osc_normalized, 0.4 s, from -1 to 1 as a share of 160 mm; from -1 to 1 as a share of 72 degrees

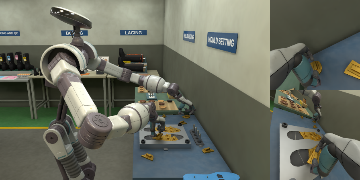R 564 -90 886, 5 6 -100, 69 72 7, 17, tips 24 32 134, 26 82 135, 9 56 78. L 840 373 841, 0 0 -100, -99 -15 0, 26, tips 24 -26 133, 25 -91 135, 8 -54 93. Base. Camera 439 -1426 1547, -2 97 -26, 100 1 -1

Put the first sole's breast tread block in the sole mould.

[-0.145, 0.659, -0.014, 0.040, -0.012, 0.424, 0.97, 0.000, 0.000, 0.000, 0.000, 0.000, 0.000, 0.000, 0.000, 0.000, 0.000, 0.000, 0.000, 0.000, 0.000, 0.000, 0.56, 0.000, 0.000, 0.000, 0.000, 0.000, 0.000, 0.000, 0.000, 0.000, 0.000, 0.000, 0.000]
